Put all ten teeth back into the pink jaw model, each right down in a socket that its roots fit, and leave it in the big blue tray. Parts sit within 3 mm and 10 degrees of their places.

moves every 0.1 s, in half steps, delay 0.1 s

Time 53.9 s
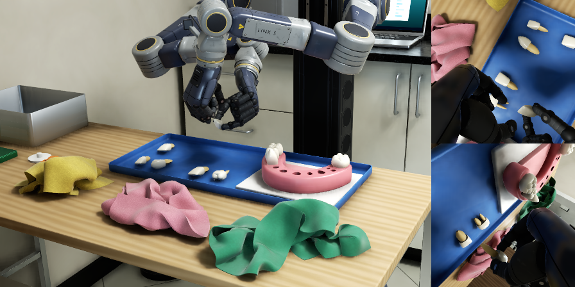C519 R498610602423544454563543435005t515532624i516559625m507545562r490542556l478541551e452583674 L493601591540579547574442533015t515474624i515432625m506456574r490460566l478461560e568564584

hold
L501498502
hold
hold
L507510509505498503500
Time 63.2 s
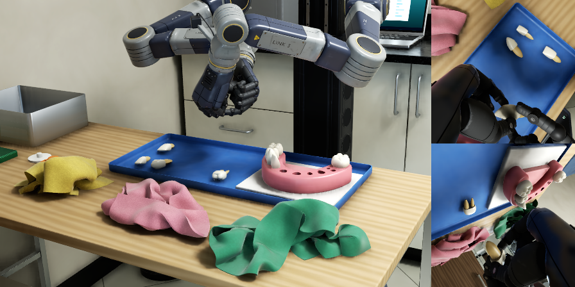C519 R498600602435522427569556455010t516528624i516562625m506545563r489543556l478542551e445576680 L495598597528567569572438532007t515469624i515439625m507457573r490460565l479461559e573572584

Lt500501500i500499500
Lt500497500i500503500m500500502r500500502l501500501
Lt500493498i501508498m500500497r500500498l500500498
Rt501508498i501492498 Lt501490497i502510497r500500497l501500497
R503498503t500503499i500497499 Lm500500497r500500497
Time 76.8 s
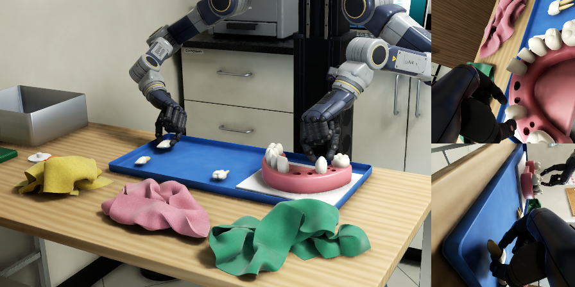C519 R461631634478575437591492459010t515530624i515565625m507544573r490540565l479539559e453587750 L549615557503597477594505534015t515474624i515432625m507455563r490457556l478459551e638590608

R520460488491494513500t500511497m500500497r500500497l501500497 L466460514526480490500m500502507r500502507l501502506e460450432
R524458483491494513500t501511497m500500497r500500497 L455460519528478490500t500501500m500500506
R531460477491494513500m500500497l500500498 L450462523526476490500r500500503l500500503
R536464473491494513500m500500497r500500497l500500498e474482474 L447466526526476490500i500499500m500500502r500500502l500500502
R538466473489494513500e473480470 L445470526528478490500m500500502r500500502l500500502
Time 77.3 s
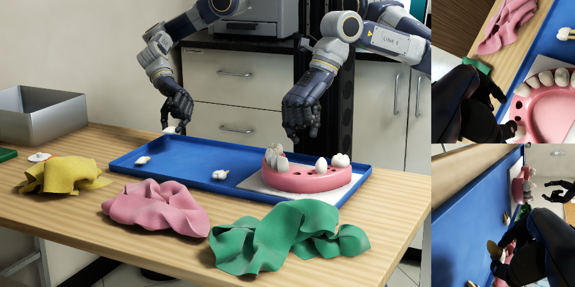C519 R466620629473567431593499463009t515531624i516564625m507544569r490540561l479539555e450584749 L539605561513599501586489550016t515475624i515431625m507457572r490459563l479461557e626578592

R539468470489494513500m500500497r500501497l500501498e476488465 L443472527528478490500
R539470470492496515500e478498460 L444476529528476490500r500500502
R539472470491496513500m500500497r500501498l500501498 L444478529528476490500
R541474470489494513500 L446480528527478492500i500501500
R543474467489494513500 L446482530527478492500
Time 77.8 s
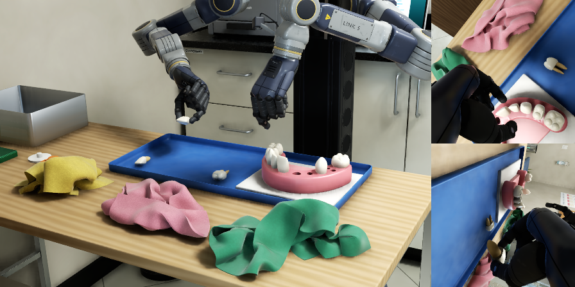C519 R476611621469558424594508468009t515531624i516564625m507544564r490541557l478540552e444581739 L524597569519593531571465561017t515475624i515430625m507457574r490459566l478461559e605569581

R543476467492494515500m500501499r500501499l500501499 L445484532528478490500e433478492
R543478467492494515500 L445486532528478490500
R543478467489494513500 L445488532526478490500
R543480467489494513500 L447492534526476490500
R543480469491494513500 L450494535529476492500
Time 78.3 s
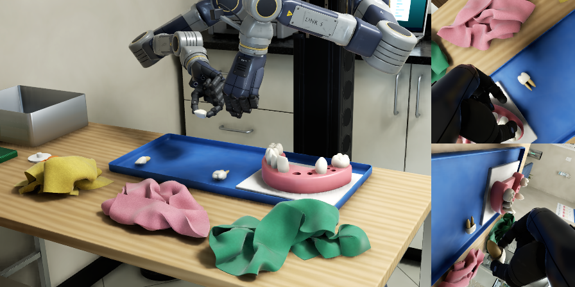C519 R487605611467546418594518472009t515531624i516564625m507545563r490542556l478541551e443588724 L508593578517580558554443563017t515476624i515431625m507457574r490459566l478461559e586564580

R539484470491494513500 L456498535529478492500
R534488474491496513500 L464502535526478490500
R526490482491496513500 L479506529523480491500
R520492488495496510500 L491508519517486495500
R511494495497498505500 L497504511510492497500
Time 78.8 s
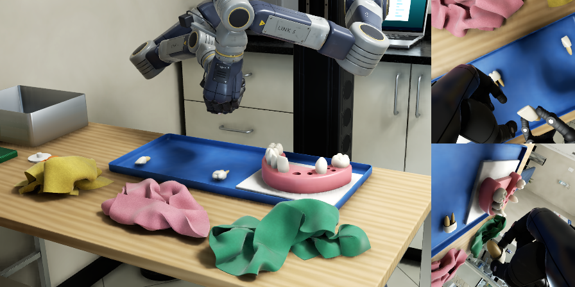C519 R496601603466535413593527474009t515531624i516564625m507545563r490542556l478541551e445593711 L497593588509561579535424555017t515476624i515431625m507457574r490459566l478461559e574565582

hold
hold
hold
L503510512504504507500e510510499
Rt503510497r499501500 L504520522507506510500
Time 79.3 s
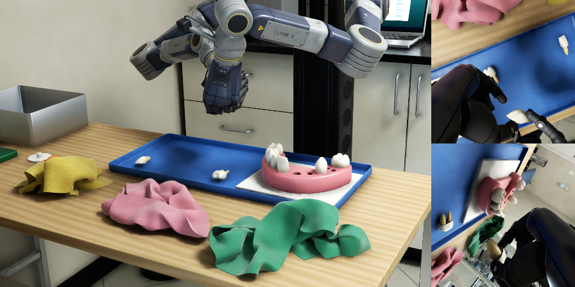C519 R498600602466534412592529475009t515531624i516564625m507545563r490542556l478541551e445593709 L496593590507557582533422553017t515476624i515431625m507457574r490459566l478461559e574567582

L505520524506504507500
L504516522t500498500i500502500
L504512520i500503500r500500499
L503510518i500502500r500501500
L501506512t500497501i500503500
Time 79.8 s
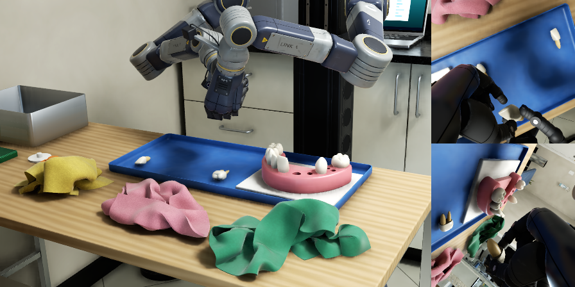C519 R498600602466534412592529475009t517531624i516564625m507545563r489543556l478541551e445593709 L496598595506555583538421549015t515474624i515432625m507457574r490459566l478461559e577572583

Rt500510498 L500504508t500499500
Lt501495499i501507499m500499499r500500498l501500499
Lt500499500i500501500m499499501r500499500l501500500
Lt500495499i500504499m500500499r500499499l500500499
Lt500498501i500502501m500500501r500500501l500500501
Lt500498501
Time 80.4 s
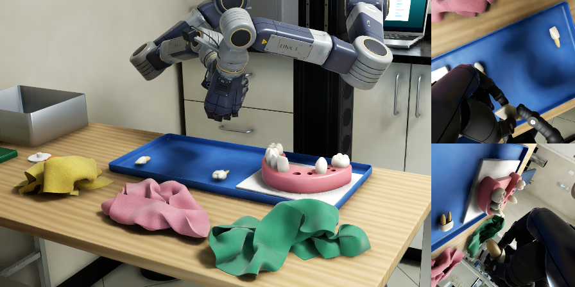C519 R498600602466534412592529475009t516531624i516564625m507545563r489543556l478541551e445593709 L496599596506555583538421549008t515470624i516437625m506456574r490460566l479461559e577573583

Lt500498501i500500501
Lt500498499i500502499
Lt501494497i501507497m500500498r500500498l500500498
Rt500508498i500492498 Lt501491497i502511496m500500497r500500497
R501500504t500503499i500497499 Li501509497m500500497r500500497l501500497
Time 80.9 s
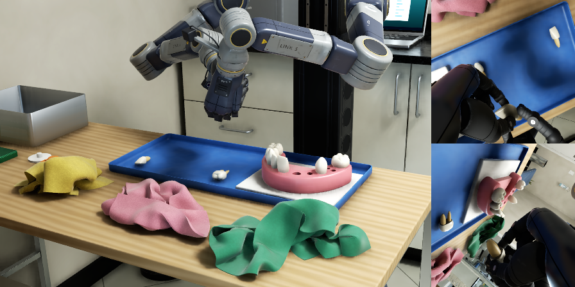C519 R498600602466534412592529475009t516531624i516564625m507545563r489543556l478541551e445593709 L496599596506555583538421549005t515468624i516440625m507456574r490460566l479461559e577573583

R502500508t500499500i500501500 L502498501t501490497m500500497r500500497
R506498515t501498500i501502500 L502492493i501509497m500500497r500500497l501499498
R507496523t501497500i501503500 L501486483498500501500m500500497r500500497l500500498
R498496530505502495500t500493500i500505500m500500501r500500501l500500501 L505476476492500502500m500500497r500500497l500500498
R485500535511504488500t499495500i499503500m500499505r500499502l500499503 L514468469484498501500
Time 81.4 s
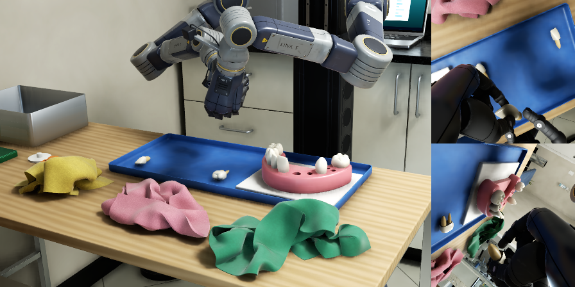C519 R498600605466534412592529475012t517529624i516566625m507545563r489543556l478541551e445594712 L496598594506555583538421549004t516467624i516440625m507456569r490460561l479460555e577572583

R463506531518506482500m500499506r500498506l501497504 L528466461475496501500m500500497r500499497l500499498
R442514523523508479500m500500506r500499504l501499504 L543470452467496501500e539468485
R427518515524508476500t499500500m500500506 L555476445465498500500m500500497l500499498e550470486
R421520508524508476500m500500502r500500502l500500502 L563482443463498500500r499499499e559478489
R418520503524510474500m499500502 L567488443463496502500e565488494
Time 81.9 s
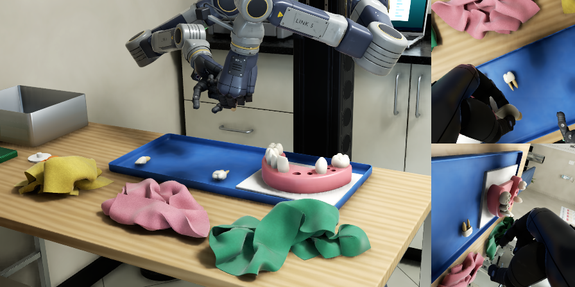C519 R486603612468554422595518473018t516524624i515570625m507544570r490541561l478540555e440584722 L505591582504574567537436568004t516467623i516440625m507456565r490459558l479459552e585564580

R419522500524510474500m499500502r500500502l500500502e496486509 L568496445465496502500m500499499r500499499l500499499e568492497
R421526500524508474500r500500502l501500502 L568502447465496500500
R422530497526508474500m500500502r500500502 L568508447463496500500
R422532495526510476500r500500502l501500502 L567518450465498500500r499499499
R424534495524510476500 L566528454465498500500e574516518
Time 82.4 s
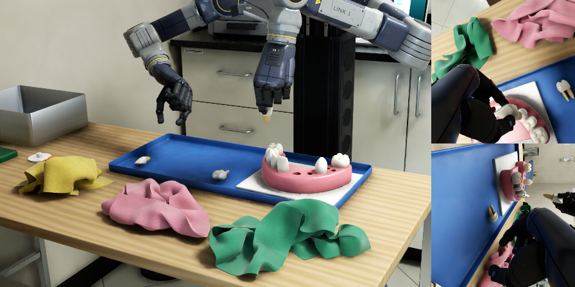C519 R464611612478576439595502468018t515524624i515570625m506544573r490541564l479539558e439580724 L523591565501592538534464587004t516467623i516440625m507455563r490458556l478458551e604563580

R434534494524508476500r500499501l500500501 L554538464463496500500
R446534495524508476500 L541542476465496502500
R463532496521508479500 L524538489471496502500
R479526498516506485500 L512530497477498500500
R492514500509504493500 L504516501485500500500
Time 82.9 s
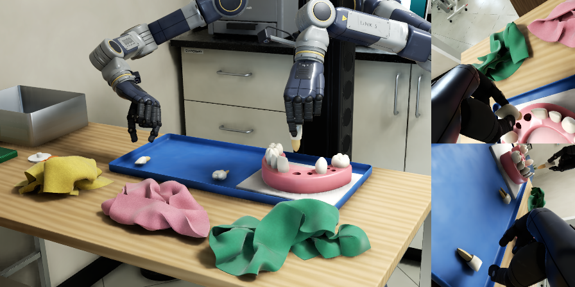C519 R448621611493591460591489460018t515524624i515570625m506544574r490540566l478539559e438579715 L536601555500600508531493595004t516467623i516440625m507455563r489458556l478458551e620570586

hold
hold
hold
R501516502500500500500e500502494 L501520502501502502500
R501532502e503508495 L501542502502506506500
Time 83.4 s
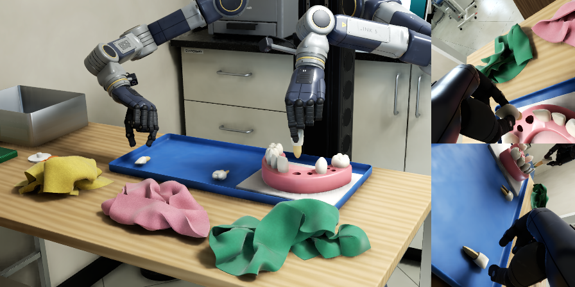C519 R447623611495593463590488458018t515524624i515570625m506544574r490540566l478539559e438580713 L536603555500600501531499595004t516467623i516440625m507455563r489458556l478458551e621571587

R502534501 L501548502
R502528501t500503500i500497500 L501542504
R501524502t500505499i500496499 L501536504e500512506
R501520502t500503500i500498500 L501530502500500500500
R502514501t500504500i500496500 L502526501
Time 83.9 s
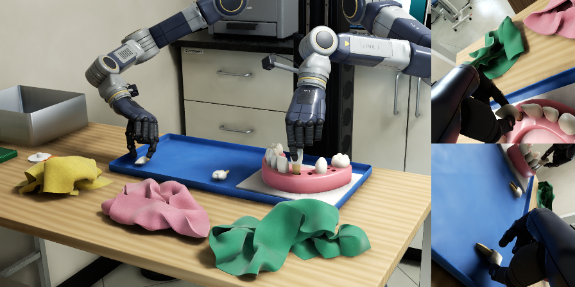C519 R447631611495593464590488458015t515526624i516568625m506544574r490540566l478539559e439583713 L536615555498600502534499594004t516467623i516440625m507455563r489458556l478458551e623578590

R502508501 L502522501
Rt500504500i500496500 L502514501
Rt500504500i500496500 L501508502t500493498i501507498
Rt500504500i500496500 L501502502t500498499i500502499
Rt500504500i500496500 L501496502t500501500i500499500
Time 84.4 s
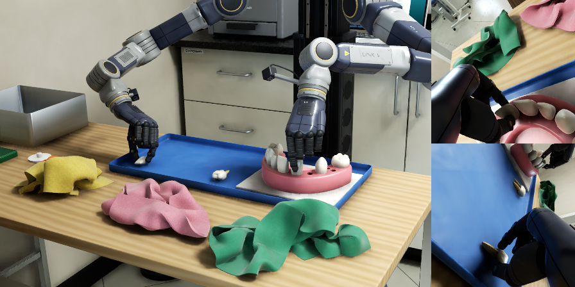C519 R447634611495593464590488458007t515531624i516563625m506544574r490540566l478539559e440584713 L536620555498600502534499594005t515467623i516440625m507455563r489458556l478458551e624580592

R501490502t500501500i500498500 L501482502t500502500i500498500
R502480501t500505498i500494498m500500499r500500499l501500499 L499468502t500503500i500497500
R509466502495498505500t501509497i502490497m500500497r500500497l501500497 L493458506506500498500t500504500i500496500
R519454501490496509500t501511496i502489496e493484512 L484452511513498496500i499496500m500501504r500500503l500502503e471466473
R537448498485492513500t501512497m500500497r500500497l501500497e492484517 L467450522524496495500t500503501i499496501r500501504l500501503e448458465
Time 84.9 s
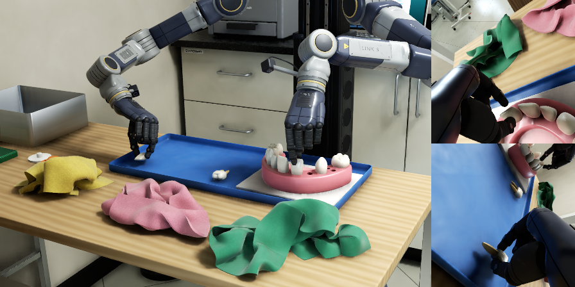C519 R448630611494592462590489458004t515533624i516560625m506544573r490540565l479539558e439583714 L535614556498600504534497594010t515471623i516436625m507455563r489458556l478458551e622578590

R558448492482490518500t501511497m500500497r500500497l501500498 L448454536534496495500t500502501m500501504r500502507l501502506
R574454489480492518500m500500497l500500498 L434460546538496493500m500503505r500500504l501500504
R586462488480492518500m500500497r500500497l500500498 L426466552537498491500t500501500r500500504l500500503
R594468488480490518500e496492493 L422476556535498492500m499501504l500500502e401474482
R596472487480490518500m500500497r500501497l500501498e493488483 L423482557536496494500r500500502e406480491
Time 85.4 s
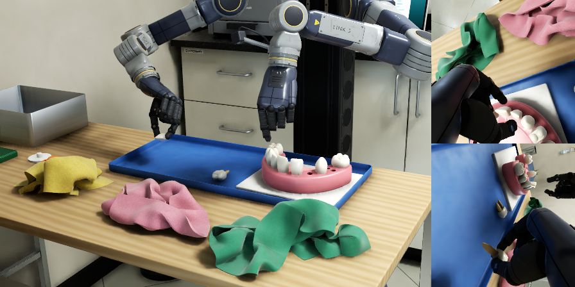C519 R461618609485585449594496466004t515534624i516560625m506544569r490540561l479539555e438580717 L523603565503595530530471591014t515474624i515432626m507458569r490459562l478460557e602569581

R596478487480490518500e495492474 L425488559536494494500r500500502e406488500
R596482487480490518500m500500497r500501498l500501498 L428494560538496493500m500499501l501500501e410492507
R588486487480490518500 L435502558538496493500m500499501r500501501
R576490489480490518500m500501498r500501499l500501499 L448508552536496494500l501501501
R559492494482492516500 L468514542529496494500m500499501
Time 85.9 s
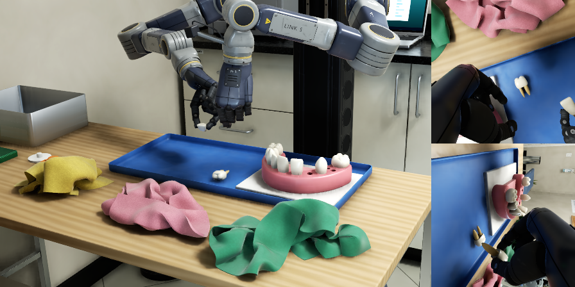C519 R486611604477570433596507474004t515534624i516560625m506544565r490541557l478540552e437578710 L502600581507579561524439576014t515474624i515432626m506458572r490459565l479460559e578565581

R541494497486494510500 L484514532522498496500m500499501
R522498498493496506500r500501499 L494508516512498499500m500499501
Lm500499501
L502500501
hold
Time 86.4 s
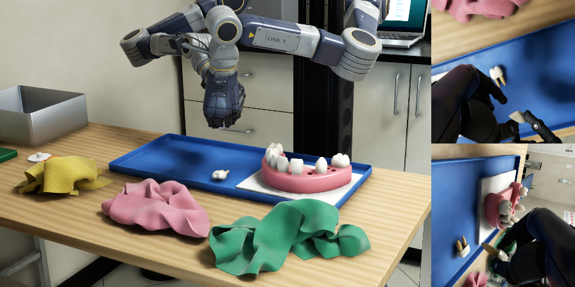C519 R498609602474559424597514478004t515534624i516560625m506545563r490542556l478541551e439582705 L495602590508564576519424562015t515474624i515432626m506457573r490460566l479461560e571568583

Lm500500501
hold
L504504505501500502500
L509516516500500506500
L510522522500500508500
L507518523
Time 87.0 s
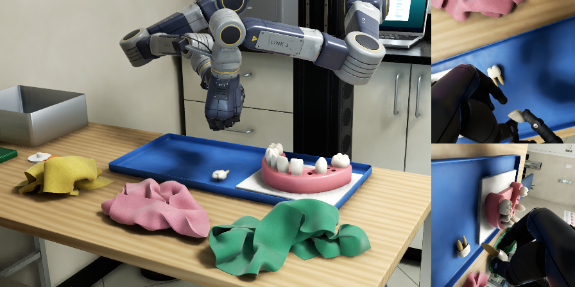C519 R497610602474559424597514478004t515534624i516560625m506545563r490542556l478541551e439582705 L496604592507565576521424562015t515474624i515432626m506457574r490460566l479461560e573570584

L504514520t500498500i500505499
L502514516t501493499i501509498m500500498r500500498l500499498
L501510512t500499500i500502500m500499500r501500500l500499500
L503506510t500496499i500504499m500500499l500500499
L502504508t500500501i500498501m500500501r500500501l500500501
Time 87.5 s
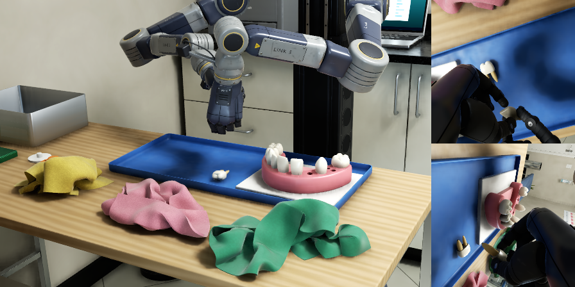C519 R497610602474559424597514478004t515534624i516560625m506545563r490542556l478541551e439582705 L497608596506564576522425562009t515471624i515437625m506456573r490460565l479460559e576575584

Lt500498500i500503500
Lt500494499i501506499m500500498r499500498l500500499
Lt500497500i500503500m500500501r500500501l500500501
Lt500499501i500501501m500500501r500500501l500500501
Lt500498499i500502499m500500501r500500501
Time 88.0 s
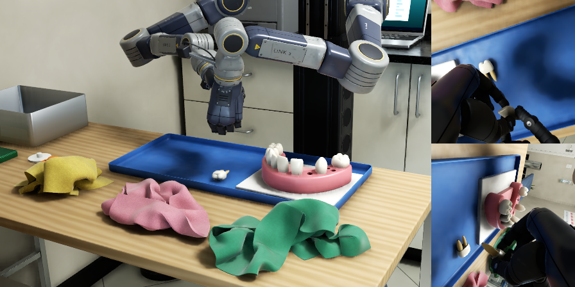C519 R497610602474559424597514478004t515534624i516560625m506545563r490542556l478541551e439582705 L497609597506564576522425562005t515468624i516440625m507457573r490460566l478461559e576576585

R502498501 L502498501t500494498i501507497m500500497r500500497l501500498
Rt502508498i501492498r500501500 Lt501490497i502510496
R504498505t500503499i500497499r500501500 Lm500500497r500500497l501500497
R504498507t500499500i500501500r500499500 L502498499m500500497r500500497l501500497
R506496515t500498500i500502500r500499500 L500492494t501490497m500500497r500500497
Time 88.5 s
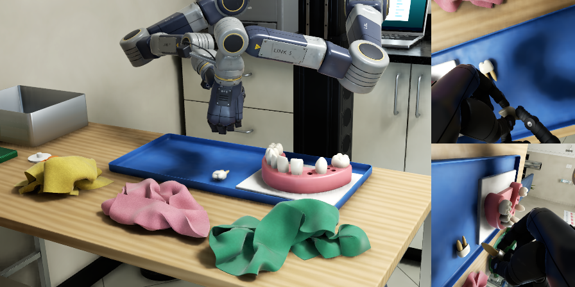C519 R497609602474559424597514478005t515533624i516561625m506545563r490543556l478541551e439582705 L497609597506564576522425562003t515467624i516442624m507457571r490460563l479461557e576575585

R508492521t501500500i500500499 L502484485m500500497r500500497l500500498
R506488521505502496500t500497500i500503500m500500502r500500501l500499501 L508472477494496500500m500500497r500500497l500500498
R507488517512504492500t500489500i500511500m500501504r500498503l500499504 L516464470485494498500e511466487
R506496498520506488500i499511501m500499505r500499506l500499503 L532460460477492498500m500500497r500499497l500499498
R502504477527506484500t500492500m500498507l501499506 L548460451470490498500e544454479
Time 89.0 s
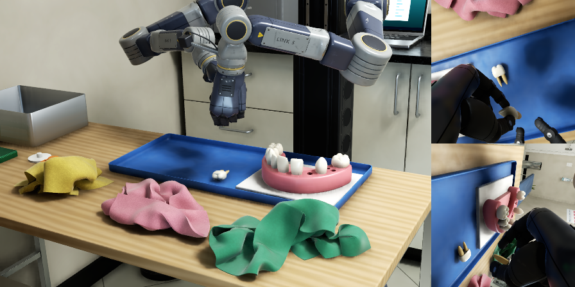C519 R499608607475563427597513478012t515529624i516565625m506545565r490541558l478540553e438581707 L498603592504568573520428566003t515467624i516442624m507456567r490460559l479461554e577571583

R498510463528508482500m500498507r500500503 L561464445468490497500e559448479
R496512457528508482500r500500502l501499504 L571470442468490497500m500499498r500499499l500499499e565462486
R496514457528508482500r500500502 L575476443470488498500e571474492
R495516460528508482500 L576480445470488496500e577456494
R493518460526508482500r500500502 L578488444468490497500t502490497r499499499l500499499e575456499
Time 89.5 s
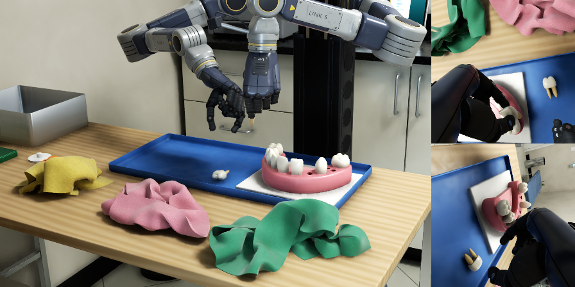C519 R498612597484585450596502472022t515521624i515573626m506543574r490541564l479539559e439576693 L517595574499588548510452587003t515467624i516442624m507455563r490459557l478459552e593561579

R493520462526506482500 L578494446468490497500e573478506
R494522464529506484500 L576502447468490497500e570492511
R493526467529508484500 L575512449468488497500
R494526471526508482500 L565524459468488497500
R496526478526508482500 L550534471468490497500
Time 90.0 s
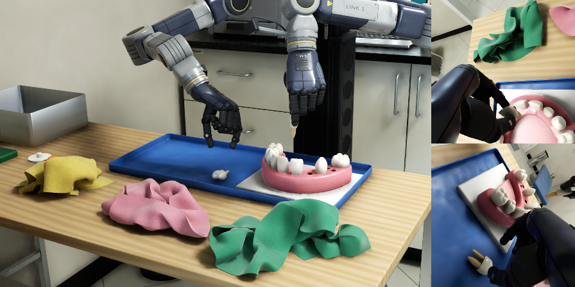C519 R497619587496597476594495465023t515521624i515573626m506543574r490540565l479539559e445576679 L537596558499598520499480598003t516467624i516442624m507455563r490458556l478458551e614555581

R497520488523506485500 L529536485472492498500
R497514497518506489500 L513530496479494498500
R498508501 L504516501489496499500
hold
R499498502500500500500
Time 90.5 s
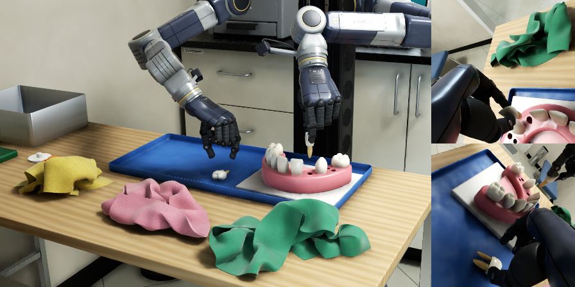C519 R497623585506599491591491460023t515521624i515573626m506543574r490540565l479539559e450577672 L543604554500600501493499600003t516467624i516442624m507455563r490458556l478458551e620559584

hold
hold
R499516502e502502499 L501520502504498499500t501488496i501510497r500499500e496504499
R497532503499500498500e506512500 L499542502506498498500t502484494i502514495e494514500
R499536502e509516502 L499546502504498499500t502483494e494520502
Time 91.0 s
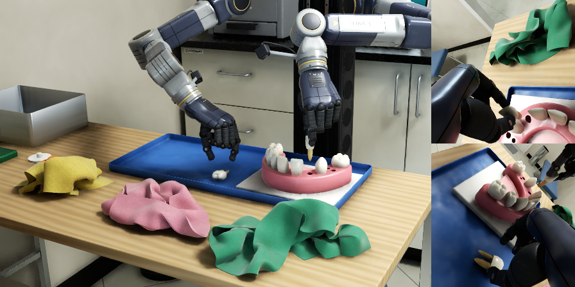C519 R496624585506599492591491460023t515521624i515573626m506543574r490540565l479539559e450577672 L543606554500600502492498600003t516467624i516442625m507455563r490458556l478458551e620559583

R501530502i500498500 L501540502i503516494
R501524504t500505500i500494499 L501534504
R501518502t500503500i500496500 L501530504500500500500
R501512502t500504500i500495500 L501524502
R501508502t500504500i500496500 L501520502
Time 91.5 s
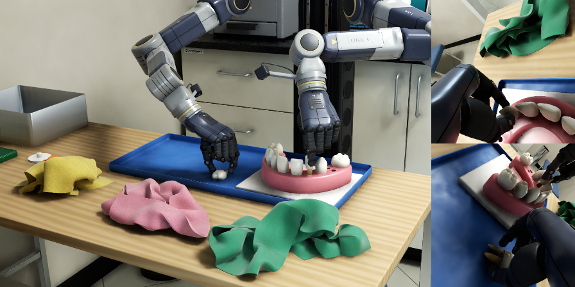C519 R496633585507599492591490460017t515524624i515569625m506543574r490540565l479539559e452581672 L543617554501600504492496600002t516466624i517442625m507455563r490457556l478458551e620564584

Ri500494500 L501514502
Rt500504500i500495500 L499508502t501488496i501512496
Rt500504500i500495500 L499500502t500496499i500504499
Rt500501500i500498500 L501494502t500501500i500499500
R499490502t500507498i501491497m500500499l500500499 L501482502t500502500i500498500
